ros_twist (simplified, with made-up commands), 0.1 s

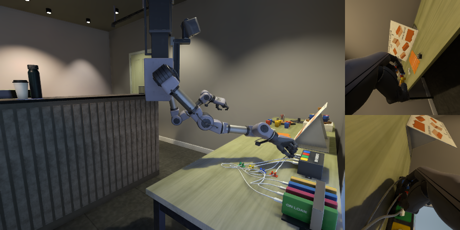R 742 -276 854, 41 -59 -69, 84 54 3, 0, tips 14 43 107, 21 49 108, 5 44 67, -11 40 59, -27 37 55. L 513 350 1030, 47 50 -73, -84 51 -18, 15, tips 15 -26 108, 23 -67 109, 5 -44 74, -11 -40 66, -27 -38 60. Base. Camera 131 -1193 1239, -5 99 -16, 100 5 0

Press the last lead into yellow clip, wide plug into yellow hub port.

right_twist: {linear: {x: 0.015, y: -0.007, z: 0.016}, angular: {x: 0.00, y: 0.00, z: 0.00}}
right_gripper: {position: 0.000}
right_thumb: {thumb_x: 0.000, thumb_y: 0.000, thumb_z: 0.000}
right_index: {index_x: 0.000, index_y: 0.000, index_z: 0.000}
right_middle: {middle_x: 0.000, middle_y: 0.000, middle_z: -0.017}
right_ring: {ring_x: 0.000, ring_y: 0.000, ring_z: 0.000}
right_little: {little_x: 0.000, little_y: 0.000, little_z: 0.000}
left_twist: {linear: {x: 0.000, y: 0.000, z: 0.000}, angular: {x: 0.00, y: 0.00, z: 0.00}}
left_gripper: {position: 0.015}
left_thumb: {thumb_x: 0.000, thumb_y: 0.000, thumb_z: 0.000}
left_index: {index_x: 0.000, index_y: 0.000, index_z: 0.000}
left_middle: {middle_x: 0.000, middle_y: 0.000, middle_z: 0.000}
left_ring: {ring_x: 0.000, ring_y: 0.000, ring_z: 0.000}
left_little: {little_x: 0.000, little_y: 0.000, little_z: 0.000}
cmd_vel: {linear: {x: 0.000, y: 0.000}, angular: {z: 0.00}}
